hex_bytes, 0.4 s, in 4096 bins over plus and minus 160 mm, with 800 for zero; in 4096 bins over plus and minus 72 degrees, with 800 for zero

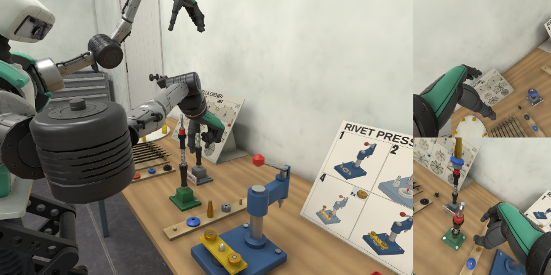R -20 267 713, -18 97 16, 72 1 69, 24, tips 15 20 124, 15 74 126, 6 44 74, -10 40 66, -21 39 59. L -69 -66 1011, 0 100 0, -90 0 -44, 96, tips 15 12 123, 21 -106 124, 4 -106 125, -13 -107 122, -28 -104 102. Base. Camera 468, 0 32 95, 100 1 0

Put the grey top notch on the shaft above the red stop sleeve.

49591FAF17F67C5806BF4800800800800800800800800800800800800800800800800800800800800800000800800800800800800800800800800800800800800800800800800
